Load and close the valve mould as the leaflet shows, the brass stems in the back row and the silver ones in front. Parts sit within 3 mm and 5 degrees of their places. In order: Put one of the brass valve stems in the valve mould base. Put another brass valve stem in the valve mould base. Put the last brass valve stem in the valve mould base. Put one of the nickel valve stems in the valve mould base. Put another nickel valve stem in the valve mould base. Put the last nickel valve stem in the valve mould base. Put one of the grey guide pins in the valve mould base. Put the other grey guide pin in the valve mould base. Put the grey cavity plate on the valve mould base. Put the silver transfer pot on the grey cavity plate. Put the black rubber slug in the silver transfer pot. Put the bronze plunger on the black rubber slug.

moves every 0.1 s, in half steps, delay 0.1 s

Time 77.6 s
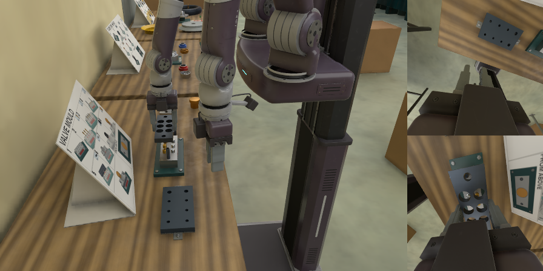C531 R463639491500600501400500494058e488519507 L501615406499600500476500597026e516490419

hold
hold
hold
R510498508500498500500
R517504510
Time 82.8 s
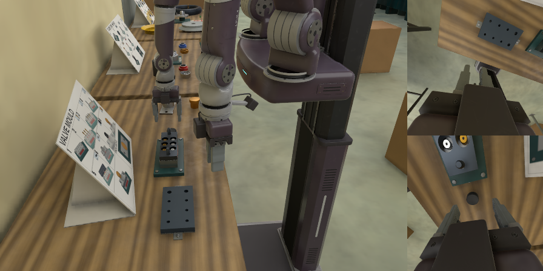C531 R462649533500600499400500499078e477524533 L501615406499600500476500597026e516490419

R491500618503504501500
R491500618503506501500
R491502618
R491502618500504500500
R491504618502504499500
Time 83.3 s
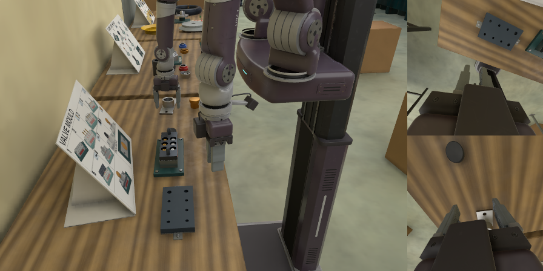C531 R459650562500600499400500502078e476525557 L501615406499600500476500597026e516490419

R490506616503506501500
R491508613
R492510605503504501500
R495514584503504501500
R498516557
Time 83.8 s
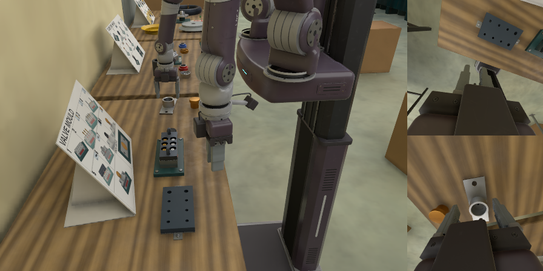C531 R456652591500600500400500506078e480530577 L501615406499600500476500597026e516490419

R499510527
hold
hold
hold
R501498502
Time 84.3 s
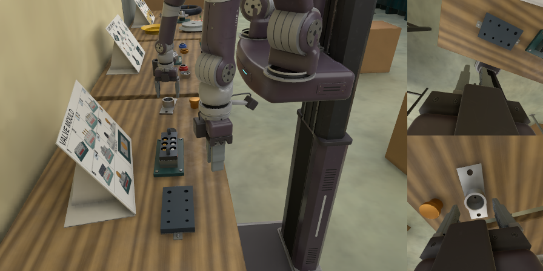C531 R455654596500600500400500507078e481534582 L501615406499600500476500597026e516490419

hold
R502506499
R499518496
R499534496
R502548496
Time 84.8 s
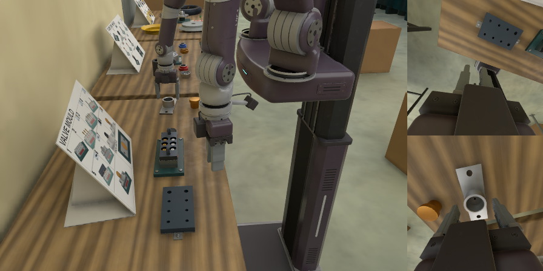C531 R455657595500600500400500507078e480535582 L501615406499600500476500597026e516490419

R503548498498500501500
R503536501
R503520501
hold
R502500499
